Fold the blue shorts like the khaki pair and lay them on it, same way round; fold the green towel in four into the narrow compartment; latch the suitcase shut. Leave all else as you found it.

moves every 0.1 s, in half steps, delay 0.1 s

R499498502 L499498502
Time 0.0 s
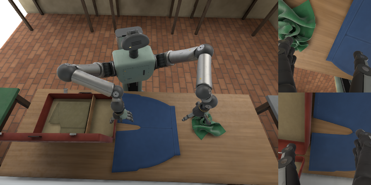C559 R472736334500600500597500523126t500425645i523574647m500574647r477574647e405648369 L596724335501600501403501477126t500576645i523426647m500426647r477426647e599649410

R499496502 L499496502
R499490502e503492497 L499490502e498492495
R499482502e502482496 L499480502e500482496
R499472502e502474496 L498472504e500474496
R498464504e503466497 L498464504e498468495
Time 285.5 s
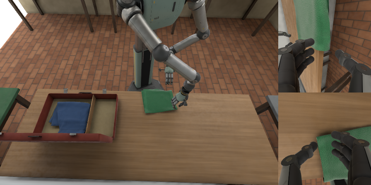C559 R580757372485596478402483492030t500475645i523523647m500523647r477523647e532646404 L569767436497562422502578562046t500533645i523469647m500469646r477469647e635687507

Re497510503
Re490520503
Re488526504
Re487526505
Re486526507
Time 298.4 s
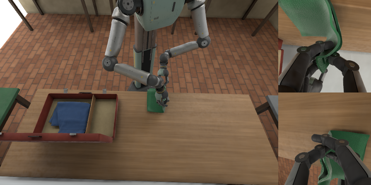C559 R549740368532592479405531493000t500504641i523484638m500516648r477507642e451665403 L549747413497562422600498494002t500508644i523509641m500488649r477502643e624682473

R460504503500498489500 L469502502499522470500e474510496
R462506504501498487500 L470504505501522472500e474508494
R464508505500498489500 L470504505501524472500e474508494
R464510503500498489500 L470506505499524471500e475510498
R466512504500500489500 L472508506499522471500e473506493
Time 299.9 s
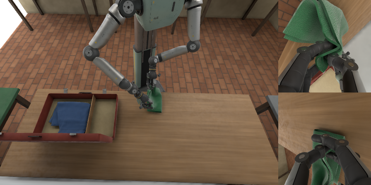C559 R523754368559579482419558490000t500504641i523484638m500516648r477507642e426660418 L528757414497564423546433442001t500505643i523509641m500486649r477509641e604683464

R488528504498498488500 L490524503499524471500
R490528503500498489500 L493524501501524472500
R495530502500500489500 L497524503501524472500
R498528504499500491500 L498522504500522474500
R498516504 L501512503500514485500
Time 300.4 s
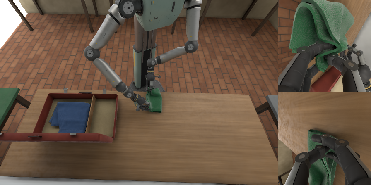C559 R521762368567572482425566489000t500504641i523484638m500516648r477507642e427664421 L526764414497564424512424436001t500504643i523509641m500486649r477509640e600682462

hold
hold
hold
hold
R502498501
R506498502 L503500503
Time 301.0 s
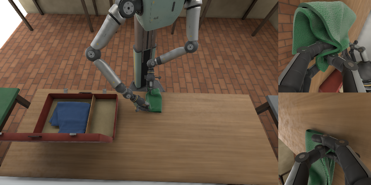C559 R520764368567572482426566489000t500505641i523484638m500516648r477507642e427664421 L526765414497565424507424435001t500504643i523509641m500486649r477509640e601682462

R506498502501500498500
L503498503
hold
hold
L497496501
L494496500t500483488i500496501m500521491r500495501
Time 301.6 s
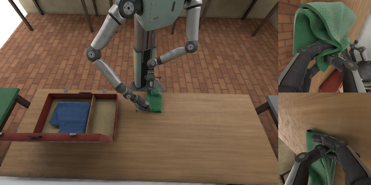C559 R521764368568571482427567489000t500505641i523484638m500516648r477507642e427664421 L526765414497565424507424435001t500504643i523509641m500486649r477509640e601682462

L494494500t500504498i500481505m500503496r500480505
L498494499t500522502i500466506m500489497r500467506
L501494498t500527502i500467505m500487497r500471505
L503494499t500528502i500470502m500486498r500472502
L503494499t500514501i500479500m500489499
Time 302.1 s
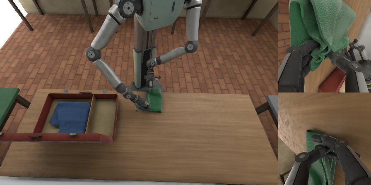C559 R521764368568571482427567489000t500505641i523484638m500516648r477507642e427664421 L525764413497565424507424435028t500522644i523479646m500476647r477480646e601682461

L501494498t500505500m500493499r500494500
L500494500t500499500i500499500m500499500r500501500
L502496501i500504500m500503500
L502496501i500506501m500504501
L501494498i500505500
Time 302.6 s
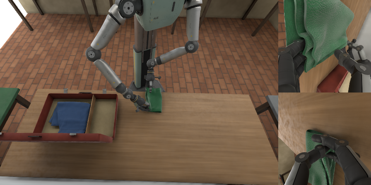C559 R521764368568571482427567489000t500505641i523484638m500516648r477507642e427664421 L526763412497565424507424435043t500530645i523468646m500470646r477471646e601681461

L501494498
L502494501i500502500
L501496513
L503496525
L502496531
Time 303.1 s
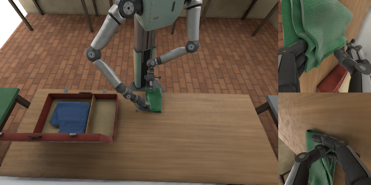C559 R521764368568571482427567489000t500505641i523484638m500516648r477507642e427664421 L526762413497565424507424435040t500530645i523472646m500472647r477472646e601681460

L502496531
L501496530
L501498530
L502498531
L502498531
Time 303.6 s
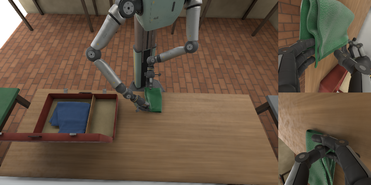C559 R521764368568571482427567489000t500505641i523484638m500516648r477507642e427664421 L526762420497565424507424435040t500530645i523472647m500472647r477472646e599680458

R498500504 L501498530e490514513
R495500502 L503498529t500502500i500498500m500498500r500498500e495528535
R492500503 L509498530499500497500t500505500i500495500m500495500r500495500e499530540
R492500503t500521484i500501501 L515500526495502496500e500526537
R498500504t500511491i500509504m500482493r500502501 L516502524495502496500e502524533
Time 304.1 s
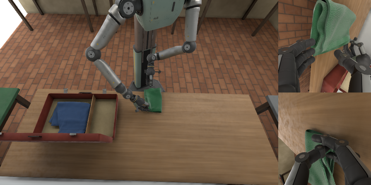C559 R520764368568571482427567489000t500505641i523484638m500516648r477507642e427664421 L527762428497565424506424435043t500531645i523471647m500470647r477470646e597684463

Rt500490501i500519506m500495497r500509504 L515502521495502496500e502518527
R504496502t500475504i500531508m500504499r500514505 Le501510518
Rt500472504i500525505m500505498r500513504 L504500506
Rt500473503i500521503m500506499
Rt500487502i500512501m500503500
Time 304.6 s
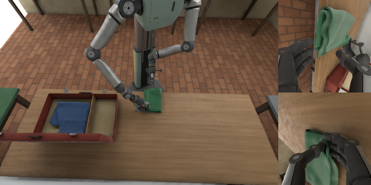C559 R520764368568571482427567489017t500484644i523512646m500519646r477519646e427664421 L530762432497563422503422437049t500534645i523467646m500467647r477467646e597688469

Rt500496501
Rt500501500
Rt500503499i500498500m500499500r500498500 Le512512522
Rt500507498i500495499m500496499r500496499 Le522524548
Rt500510497i500493499m500495499r500494499 Le523528561
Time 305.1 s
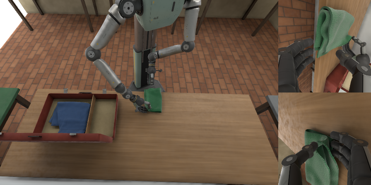C559 R520764368568571482427567489026t500477645i523520646m500521646r477521647e427664421 L529762432497563422503423437050t500534645i523467646m500467647r477467646e599690474

Rt500507498i500495499r500496499 Le519526564
Rt500503500m500498500 Le517524565
Ri500499500r500499500 L501500503e512522565
Rt500498501 Le510520567
Ri500500501 Le505518567
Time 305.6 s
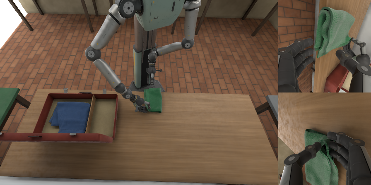C559 R520764368568571482427567489015t500483643i523514645m500517646r477516646e427664421 L529762432498563423503423437050t500534645i523467646m500467647r477467646e603696490

Rt500498501 L501498503e501520587
Rr500500501 L503498503e499524614
R502494505t500498501 L515502517497502497500e504510569
R505494504 L513500521494504498500
R504496500 L516504524496502498500
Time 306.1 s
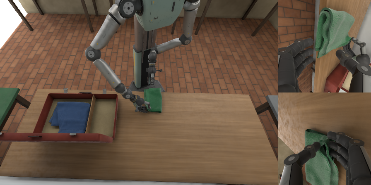C559 R520764368568571482427567489017t500482644i523514646m500517646r477516646e427664421 L530762432497562422502422438050t500534645i523467646m500467647r477467646e602699504

R504496500 L515502521497502497500
R506496502
R505494504 L504500506
R505494504
R501494503499500502500m500500501
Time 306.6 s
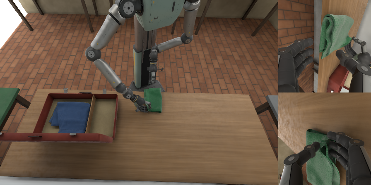C559 R521763368568571482427567489018t500481645i523514646m500517646r477516647e427664421 L533763436497561421500421439050t500534645i523467646m500467647r477467646e605699507

R494496504500500504500
R483498504500500506500
R477500504499502508500
R474500505501502509500
R477500504501502507500
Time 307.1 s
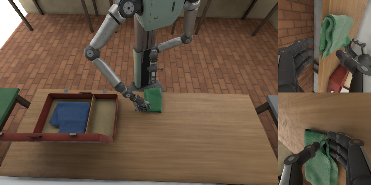C559 R517763368564575481423563489018t500481645i523514646m500517647r477516647e425662421 L533763436497561421500421439050t500534645i523467646m500467647r477467646e605699507

R479500504501502507500
R477500504499502508500i500504500m500502500r500502500
R478496502499502508500t500499500r500503500
R481480505502504512500t500495500i500508500m500505500r500506500
R484462507503506514500t500492500i500509500m500508500r500508500
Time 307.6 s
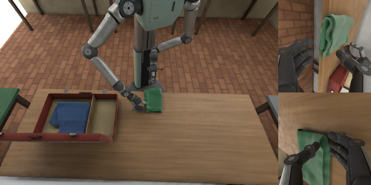C559 R511763369559579481419558491019t500481645i523517646m500518647r477517647e423659421 L533763436497561421500421439050t500534645i523467646m500467647r477467646e605699507

R485456505503506514500t500491500i500510500m500509500r500509500
R485456505501506513500
R485456505501506513500i500504500
R485456505504506512500
R485456505504506512500
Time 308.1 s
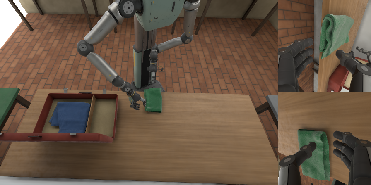C559 R506752370546586479411546498038t500472645i523528646m500527647r477527647e417649419 L533763436497561421500421439050t500534645i523467646m500467647r477467646e605699507

R484456507503508514500
R483454506503508514500
R485458505503506514500
R492474503
hold
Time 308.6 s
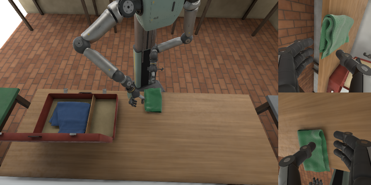C559 R501741370534592479407536505039t500471645i523528646m500528647r477528647e416644418 L533763436497561421500421439050t500534645i523467646m500467647r477467646e605699507

hold
hold
R527506509504504506500t500496500i500503500m500504500r500504500 L501502503t500504500i500496500m500496500r500496500
R552516515508508512500t500494500i500505500m500505500r500505500 L500506500t500506500i500494500m500494500r500494500
R565520516509510515500r500505500 L501508498i500494500
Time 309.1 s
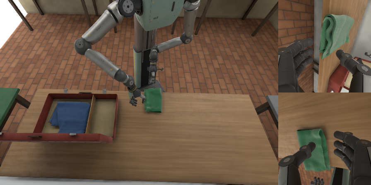C559 R506742372529594481405531509044t500469645i523530646m500530647r477530647e421649415 L533764436497561421500421439054t500537645i523465647m500464647r477464646e604699507

R565520516509510515500 L503506499
R560522516509510515500 L502506501
R558526517509510515500 L500508500498502499500
R555528518509508515500 L498508499
R555530518509508515500 L500506500
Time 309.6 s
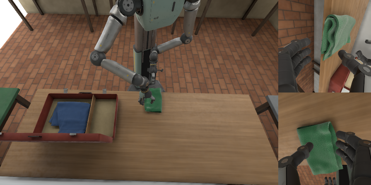C559 R520749376517598487404519519049t500466645i523533646m500532647r477533647e437661408 L533766435497560420499420440061t500540645i523461646m500461647r477461646e604699507

R552534517509510515500 L503506499
R547540517509510515500 L503508499
R538548518509510515500 L501508498
R528550516509508515500 L498506499
R515536510505506509500 L500506500
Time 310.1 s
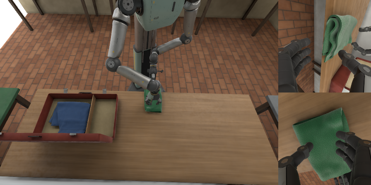C559 R532760380502600495404504528049t500465645i523533646m500532647r477533647e460670404 L533768434497560420499420440061t500540645i523461646m500461647r477461646e603699506

R505520504501502503500 L500506500
R499514502 L500508500498500499500
R498514504 L498508499
R501514503 L498506499
R501514503 L501506498
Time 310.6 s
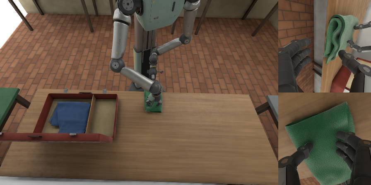C559 R533767380500600497404501530049t500465645i523533646m500532647r477533647e466673404 L533770434497560420499420440061t500540645i523461646m500461647r477461646e602699506

R501508507 L501508498
R501502513m500501500 L500508500
R500500515 L500506500
R500502517 L500506500
R500502517t500500501 L501506498
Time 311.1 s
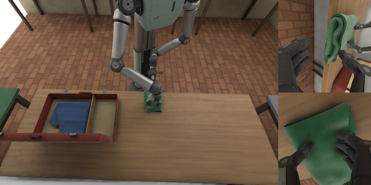C559 R534768382500600496404501529050t500465645i523533646m500533647r477533647e466673405 L533773433497560420499420440061t500540645i523461646m500461647r477461646e601699506

R500500517 L500508500
R500500515m500501500 L500508500
R500502515 L500506500
R500502515 L501506498498502499500
R500500515 L501506498
